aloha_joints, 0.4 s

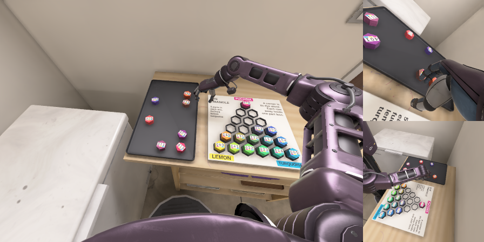R joints 82 46 -93 80 112 -52 -46, 553 -145 929, 0 0 -100, 34 94 0, 41, tips 13 12 105, 20 66 106, 6 66 106, -9 34 55, -18 33 50. Torso joints 674. Base. Camera 123 -8 1385, 57 -4 -82, -8 -100 0
[1.430, 0.795, -1.615, 1.394, 1.955, -0.915, -0.805, 0.51, 0.013, 0.012, 0.105, 0.020, 0.066, 0.106, 0.006, 0.066, 0.106, -0.009, 0.034, 0.055, -0.018, 0.033, 0.050, 0.674, 0.000, 0.000, 0.000]

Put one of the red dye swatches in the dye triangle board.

[1.421, 0.554, -1.647, 1.188, 1.932, -0.849, -0.739, 0.51, 0.012, 0.012, 0.105, 0.020, 0.066, 0.105, 0.006, 0.066, 0.106, -0.009, 0.034, 0.055, -0.018, 0.033, 0.050, 0.675, 0.000, 0.000, 0.000]
